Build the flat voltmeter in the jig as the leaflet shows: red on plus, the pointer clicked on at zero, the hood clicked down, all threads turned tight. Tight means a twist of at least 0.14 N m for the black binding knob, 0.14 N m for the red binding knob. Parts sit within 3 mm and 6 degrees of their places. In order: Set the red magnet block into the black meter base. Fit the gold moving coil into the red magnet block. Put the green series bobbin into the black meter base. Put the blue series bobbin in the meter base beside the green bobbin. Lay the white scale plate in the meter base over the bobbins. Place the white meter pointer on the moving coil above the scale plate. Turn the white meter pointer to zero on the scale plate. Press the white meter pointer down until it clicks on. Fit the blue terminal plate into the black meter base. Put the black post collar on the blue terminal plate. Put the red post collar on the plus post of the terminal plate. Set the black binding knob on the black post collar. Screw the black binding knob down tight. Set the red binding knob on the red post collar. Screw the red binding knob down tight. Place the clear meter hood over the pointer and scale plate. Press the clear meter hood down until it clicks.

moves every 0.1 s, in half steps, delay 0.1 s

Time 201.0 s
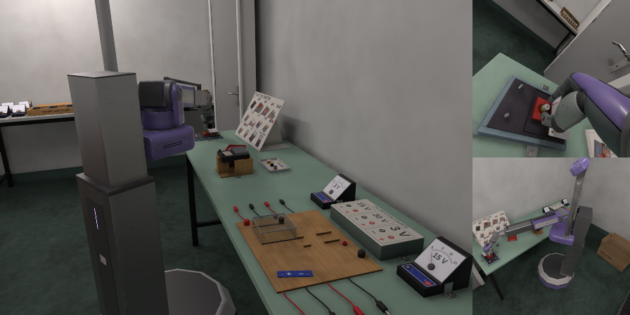C517 R453633832500600500498500600009t515527622i515567623m506536587r491531579l482532571e453579780

hold
hold
Rt500502500
Rt500506500i500497500
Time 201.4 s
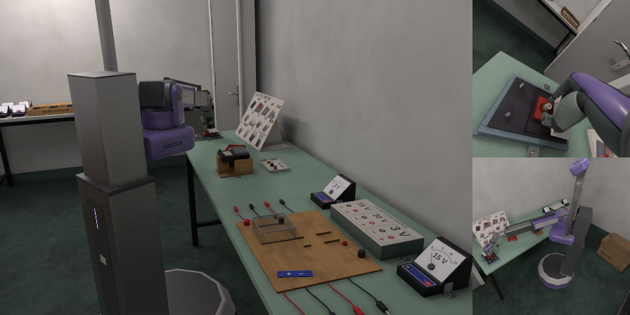C517 R453634832500600500498500600009t515528622i515567623m506536587r491531579l482532571e453579780

hold
Rt500505500i500497500
Rt500505500i501496500
Rt500504500i501495500
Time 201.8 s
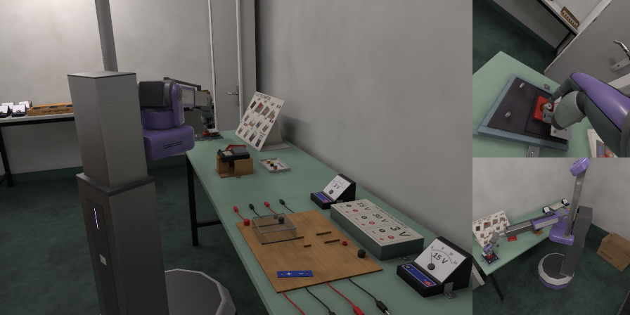C517 R453634832500600500498500600001t515534622i516564622m506536587r491531579l482532571e453579780

Rt500504500i501495499
Rt500505500i499500500
Rt500505500i500501500
Rt500501499i500501500
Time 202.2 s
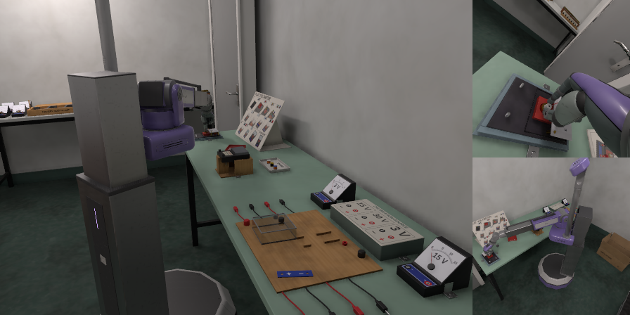C517 R453634832500600500498500600000t515538623i516564622m506537587r491531579l482532571e453579780

Rt501505497i501495499m500499497r500499497l501500498
Ri501494499m500498496r500499496l502499496
Rt500506497i500495499m500498496r500499496
R501496497500510500500m500498496r500499496l502499496
R501496497500520500500t500506498m501498496r500499496l502499496
R499496498500518500500m501498496r500499496l501499496
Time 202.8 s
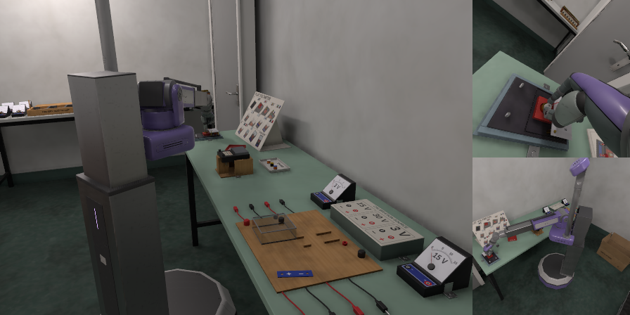C517 R453634832500600500502500600000t515539621i516562622m506535583r491530574l483531566e451579780

Ri501495499m500499496r500499496l501500497
Rm500499496r500499496
Rm500499496r500500496l501501498
Rm500499496
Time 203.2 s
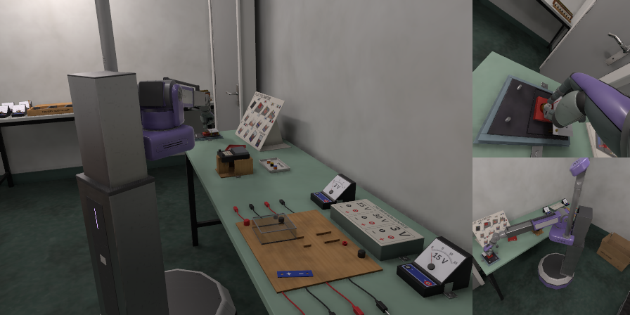C517 R453634832500600500508500600000t515539621i516562622m507533578r492529569l483531561e450579780

hold
Rt501505499i500497500r500500498
Rt500502500i500499500m500500501r500500499
Rt500499500i500501500m500500502r500500501l500500501
hold
R501498497t500499499i500501500
Rt500499500i500501500
Rt500497500i500503500
Ri500503500
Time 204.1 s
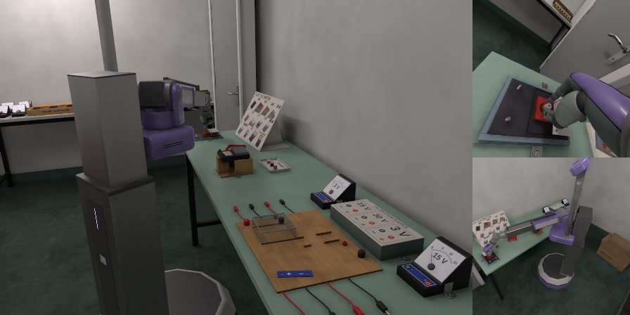C517 R453634832500600500508500600000t515536622i516564623m506533578r492529570l483531561e450579780

Rt501495500i500504500m500501503r500500502l500500502
Rt500493500i499503500m500502505r500501503
Rt500494500m500503505l500500505
Rt500496500m500501503r500501503l500500505
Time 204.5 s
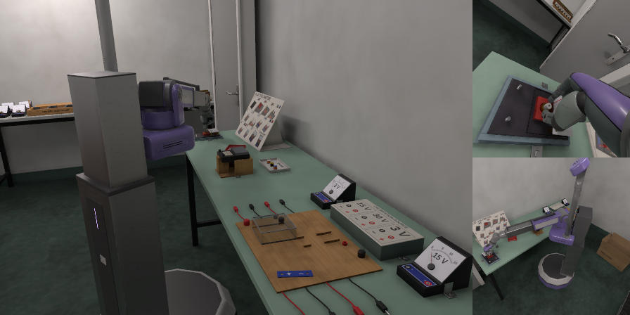C517 R453634832500600500508500600007t515530622i515568623m507535582r492530573l483531563e450579780

Rm500501503r500501503l499501507
R499492498i500499500m500501503r499501503
R501486497r499501503
R501472497m500501502l500501502
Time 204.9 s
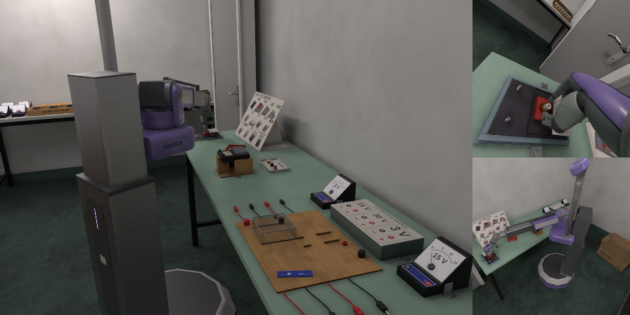C517 R453633832500600500508500600009t515528622i515568623m507536586r491531577l482532569e450578779

R501462497r500500501
R499460498
R499466498
R499480498
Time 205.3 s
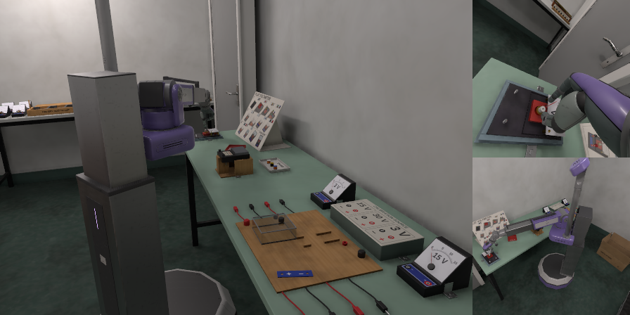C517 R453626832500600500508500600009t515528622i515568623m507536587r491531578l481532570e450572779

hold
R501496497
hold
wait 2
R499504498502494499500
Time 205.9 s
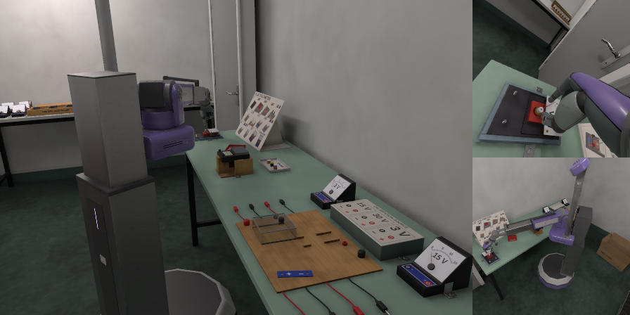C517 R453626832500600500508500600009t515528622i515568623m507536587r491531578l481532570e450571779

R500512500502490499500
R502522499500484500500
R501528497500482500500
R501530497500488500500
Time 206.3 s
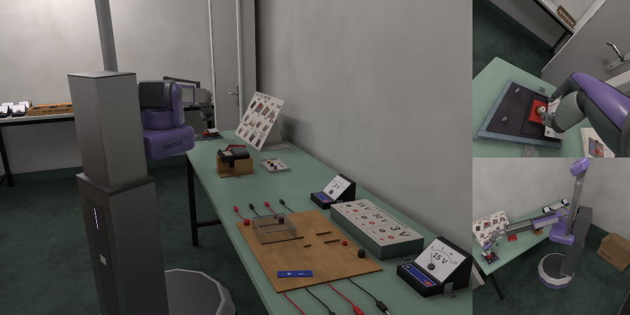C517 R453630832500600500498500600009t515528622i515568623m507536587r491531578l481532570e452575780

R501524497500494500500
R501516497
R501508497
hold
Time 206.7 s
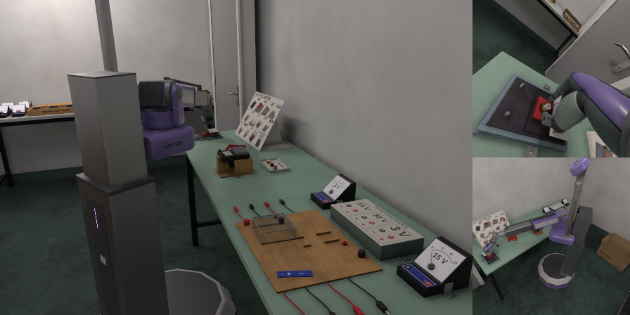C517 R453634832500600500495500600009t515528622i515568623m507536587r491531578l481532570e453579780

hold
Rt500503500i500498500
Rt500504500i500497500
Rt500504500i500497499
Rt500504500i500496499
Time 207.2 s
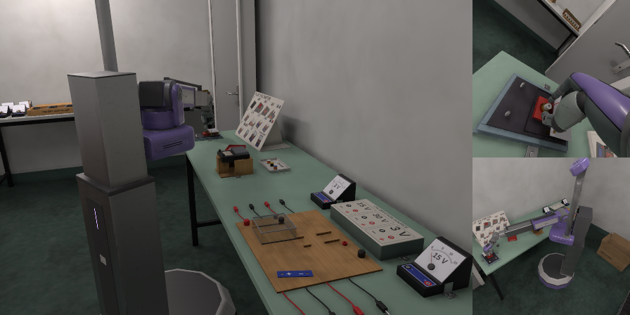C517 R453634832500600500495500600005t515531622i515566623m507536587r491531578l481532570e453579780

Rt500504500i500498500
Ri500502500
Rt500503500i500501500
Rt500503500i500498500
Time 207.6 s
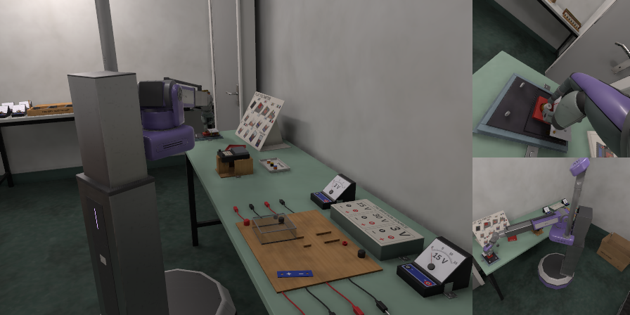C517 R453634832500600500495500600001t515535622i515565623m507536587r491531578l481532570e453579780

Rt500503500i500498500
Rt500503500i500499500
Rt500504500i500498500
Rt500499500i501495499
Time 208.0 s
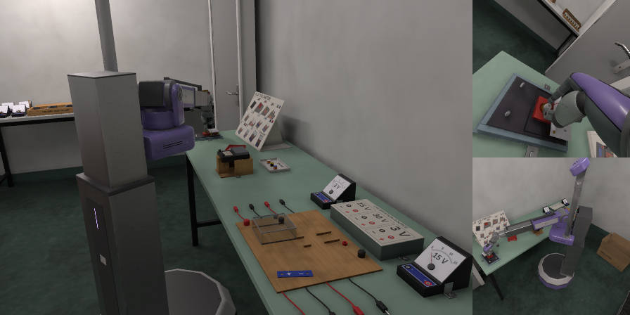C517 R453634832500600500495500600000t515538622i516563622m507537587r491531578l481532570e453579780

Rt500500499i500499500
Rt500505498i500496499m500499499r500500499l501500500
Rt501510496i501492498m500498496r500499496l501500497
Rt501513495i502488497l502499496
Rm500498496r500499496
Rt501511496m500498496r500499496l502500496
Rm500498496r500499496l502500496
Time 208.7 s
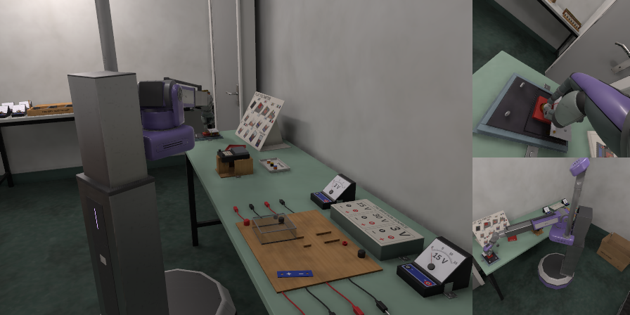C517 R453634832500600500496500600000t515539621i516561622m507535583r491530575l483531566e453579780

Rm500498496r500499496l501499496
Rm500499496r500499496l501499496
R499498498501506502500m500499496r500499496l500499496
R499498498501516502500m500499496r500499496
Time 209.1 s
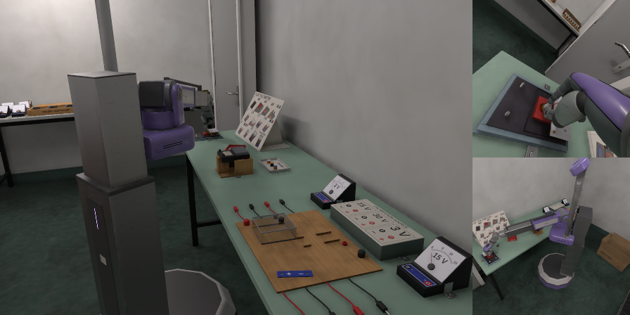C517 R453634832500600500496500600000t515539621i516561622m506533579r492529570l484530561e453579780

R499498498502518499500m500499496r500499496l500500498
R499498498502512499500m500499496r500500496
R499496498500504500500m501499496r500500496l500501499
Rt502511496m501499496
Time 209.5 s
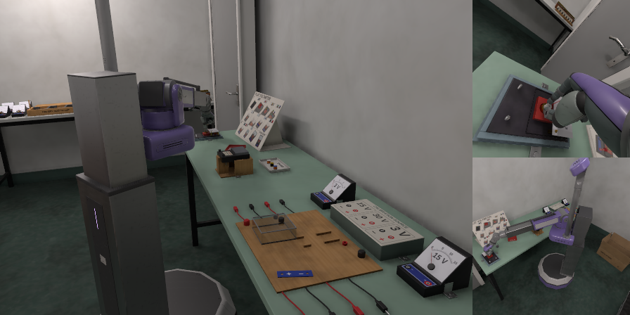C517 R453634832500600501506499600000t515539621i516561622m507532575r492528567l483530558e451579779

hold
Rm500500497r500501497
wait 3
R501496497
R501494497
hold
hold
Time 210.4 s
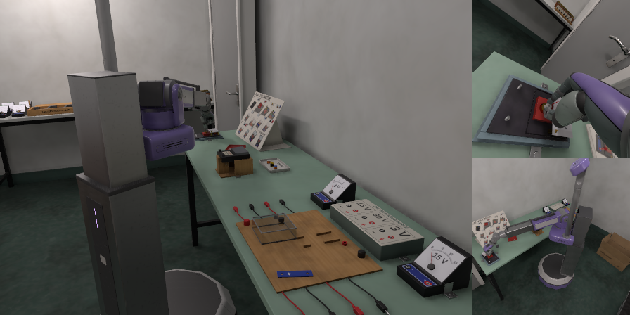C517 R453634832500600500506500600000t515539621i516561622m507532570r492529564l483531556e451579779

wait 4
R499498498t504517492i502483495m500501501r500500499
Rt505522490i504478493l501500501
Rt505523489
Rt504524489i502477491m500500499
R501498497500504500500t502519492i495485494
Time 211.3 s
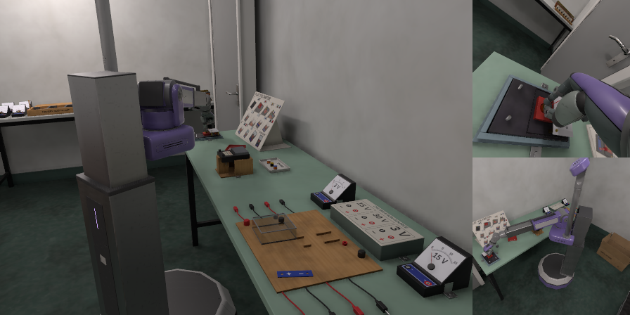C517 R453635832500600500506500600000t514544620i522546618m507533571r492529564l483531556e451579779

R502496499500508500500t503521491i498491496
R506498499500510500500t507521490i501489494
R507498501502510499500t508526489i502485492
R503498503502510499500t508526489
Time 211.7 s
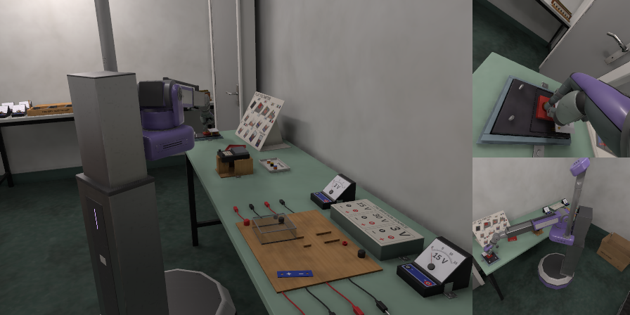C517 R452634832500600500512500599000t510545620i519544617m507533571r492529564l483531556e449579779

R503498501500510500500
Rt508527488i502487493
hold
hold
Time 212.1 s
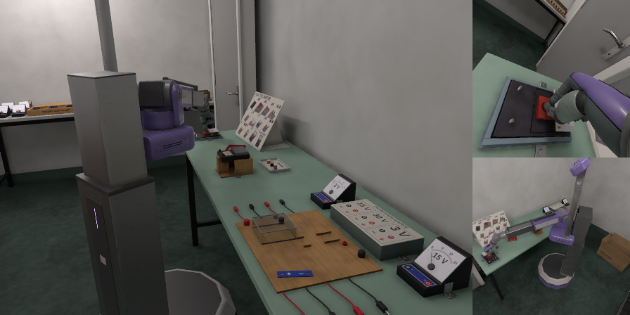C517 R452634832500600500516500599000t509544621i519544617m507534572r492529564l483531556e448579779

Rt509528487
R502498499
hold
R502498499t509527487i503487492
Rt508526487
Ri504487492
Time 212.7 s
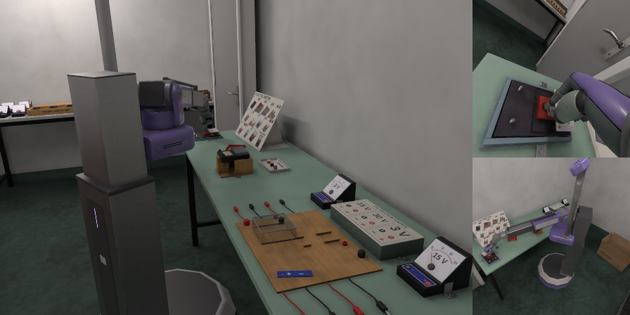C517 R452634831500600500516500599000t508545621i519544617m507534572r492529564l483531556e448579779

Rt507520492i502493496r500499497l500500498
Rt506511497i502502500l500500497
Rt505506499i501506502m500499497r500500498l501500500
R501496497i502505501m500499500r499501502l501500504
R500494496t505511497i501500500m500500503r499501505l501500507
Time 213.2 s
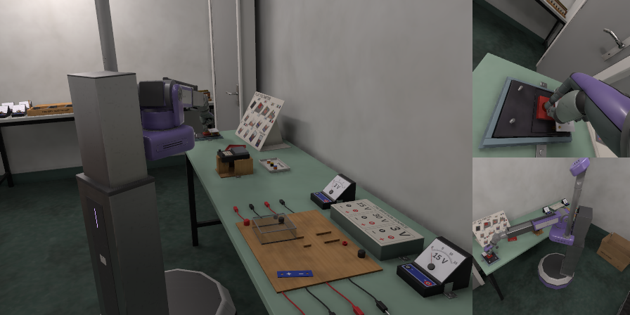C517 R452634831500600500516500599000t510544622i520547617m506534572r492528562l483531555e448579779

R500490496t506525489i502487494m500500502r499500503l500500504
R500484496t505518492i500489496m500501502r500500503
R501480497500498500500t504500498i499504502m501500506r500500505l500501508
R503474501t506485501i498519505m500501512r500502510l500501506
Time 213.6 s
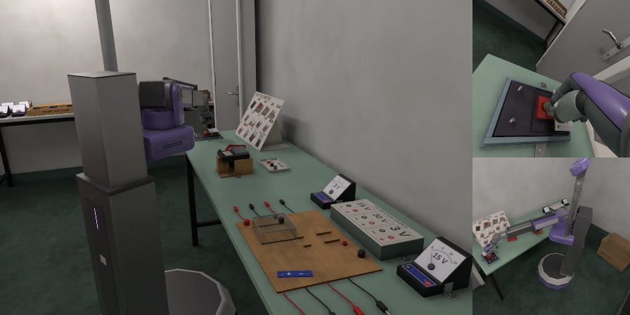C517 R452632831500600500516500599000t508545622i518547618m506535573r492529568l483531559e448577778

R506470504500496500500t506483501i497521505m500500510
R507472506m500500509r499502505l500500502
R506478504500498500500m500502505l500501506
R503486501m500501503
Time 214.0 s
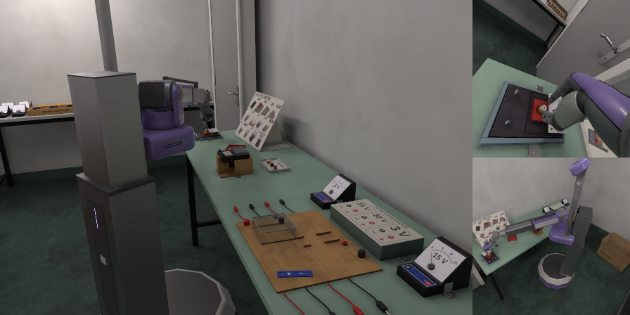C517 R453627832500600500514500599007t514529622i515567623m506535584r491531577l483531566e449573779

Rm500501502
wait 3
Rt501500500i500501500
Rt500494501i499508500
Rt500481502i499521499
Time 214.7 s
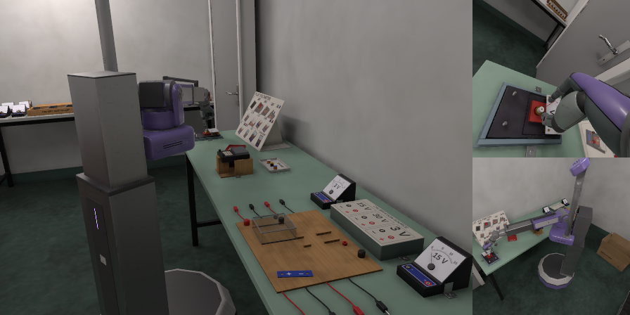C517 R453626832500600500513500599011t515526623i515570623m506536586r491531579l482532570e449572780

Rt500470501i500530497
Rt501470498i501527495
Rt501480497
Rt500490498
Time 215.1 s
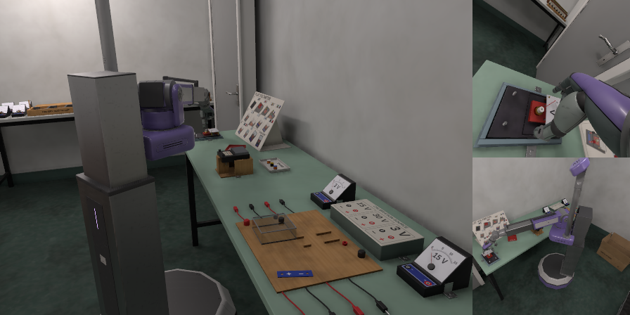C517 R453626832500600500513500599060t515494623i515601619m506536586r491531579l482532570e449572780

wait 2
Rm500500501
Ri502500500m500504508
Ri505500500m499519525
Ri507500500m499547534
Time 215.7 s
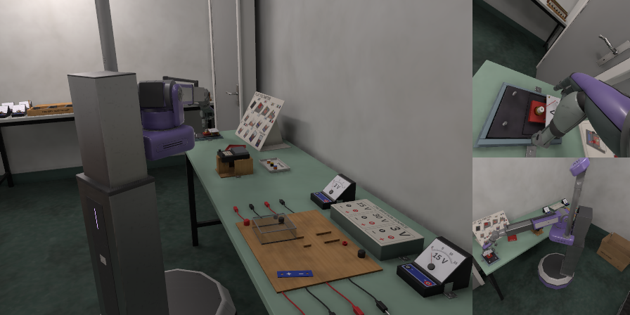C517 R453626832500600500513500599066t515490622i517603619m506538592r491531579l482532570e449572780

Ri506501500m500558527
Rm501544512
Rm501528501
hold
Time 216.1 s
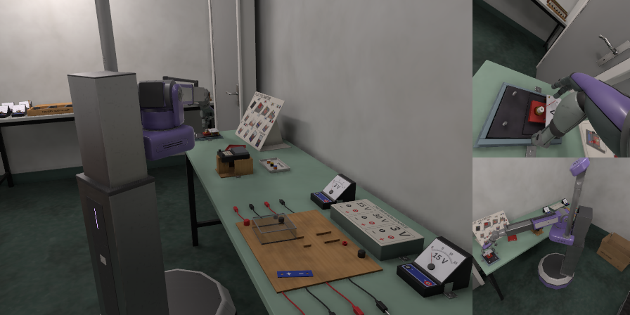C517 R453626832500600500513500599093t515490622i523604619m506596624r491531579l482532570e449572780

hold
Rt500503500i500497501m500496500
Rt500506500i500494502m500491500
Rt500509500i500491503m500489500
